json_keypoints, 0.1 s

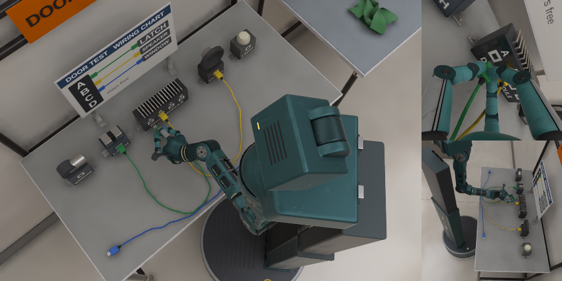R 422 -269 64, 67 -63 -38, -45 -76 46, 9, tips 0 -19 151, 0 0 149, -16 9 152. Base. Camera 168 225 1445, 5 -33 -94, -99 -11 -1
{"arm": {"points": [341.3, -193.7, 110.1, 428.6, -258.6, 57.4, 415.7, -280.4, 70.6], "thumb": [0.0, -19.0, 151.2], "index": [0.4, 0.2, 149.0], "middle": [-15.8, 9.1, 151.5]}, "base": [0.0, 0.0, 0.000]}

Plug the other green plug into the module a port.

{"arm": {"points": [344.9, -197.1, 110.7, 430.2, -265.6, 60.3, 421.0, -280.8, 69.6], "thumb": [-1.0, 0.3, 141.1], "index": [-12.0, -6.0, 140.6], "middle": [6.3, -8.9, 135.4]}, "base": [0.1, 0.0, 0.000]}
